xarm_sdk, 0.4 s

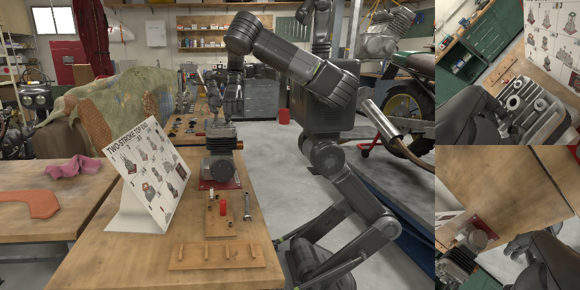R 413 -303 264, -26 97 0, 2 1 -100, 66, tips 15 6 124, 24 87 125, 6 88 126, -10 40 66, -21 39 59. L 351 2 252, 0 0 -100, -19 -98 0, 5, tips 15 -32 124, 16 -61 125, 6 -44 74, -10 -40 66, -21 -39 59. Base. Camera 364 1035 499, 3 -94 -33, -100 -3 -2
right.set_servo_cartesian([412.9, -303.0, 263.6, -90.0, -1.1, 15.1])
right.set_gripper_position(586)
right.move_thumb(15.2, 6.1, 124.5)
right.move_index(23.5, 86.9, 125.3)
right.move_middle(6.2, 87.6, 125.5)
right.move_ring(-9.6, 40.4, 65.7)
right.move_little(-21.1, 38.8, 59.1)
left.set_servo_cartesian([351.2, 1.9, 251.6, -179.9, 0.3, -10.8])
left.set_gripper_position(45)
left.move_thumb(15.1, -32.1, 123.9)
left.move_index(15.7, -60.5, 124.6)
left.move_middle(6.3, -43.7, 73.6)
left.move_ring(-10.1, -40.1, 65.6)
left.move_little(-21.1, -39.3, 59.1)
base.move(0.0, 0.0, 0.0)

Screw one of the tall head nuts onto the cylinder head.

right.set_servo_cartesian([410.9, -304.3, 264.1, -89.9, -1.2, 15.1])
right.set_gripper_position(587)
right.move_thumb(14.5, 5.6, 124.7)
right.move_middle(6.2, 87.9, 125.5)
right.move_ring(-9.7, 40.1, 64.9)
right.move_little(-20.8, 38.8, 59.1)
left.set_servo_cartesian([351.4, 1.0, 253.2, -180.0, -0.3, -1.9])
left.set_gripper_position(0)
left.move_thumb(16.8, -44.7, 120.0)
left.move_index(17.6, -49.9, 120.6)
left.move_middle(6.3, -43.7, 70.6)
left.move_ring(-10.0, -40.1, 61.7)
left.move_little(-20.0, -39.0, 55.8)
base.move(0.1, 0.2, 0.0)
